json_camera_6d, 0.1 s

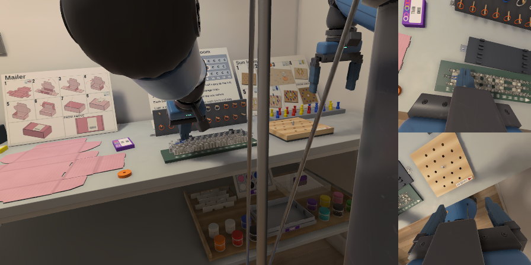R 380 -131 638, 8 91 42, 100 -7 -4, 94. L -44 3 659, -11 62 78, 95 -16 26, 1. Base. Camera 250, -8 -96 -28
{"right": {"position": [0.380, -0.131, 0.638], "rotation": [0.008, -0.419, 0.908, 0.996, -0.074, -0.042], "gripper": 0.094}, "left": {"position": [-0.044, 0.003, 0.659], "rotation": [-0.285, -0.766, 0.576, 0.953, -0.160, 0.259], "gripper": 0.001}, "base": [0.000, 0.000, 0.000]}

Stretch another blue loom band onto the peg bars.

{"right": {"position": [0.380, -0.131, 0.638], "rotation": [0.008, -0.419, 0.908, 0.996, -0.073, -0.042], "gripper": 0.094}, "left": {"position": [-0.041, 0.003, 0.661], "rotation": [-0.289, -0.734, 0.615, 0.953, -0.158, 0.259], "gripper": 0.005}, "base": [0.000, 0.000, 0.000]}
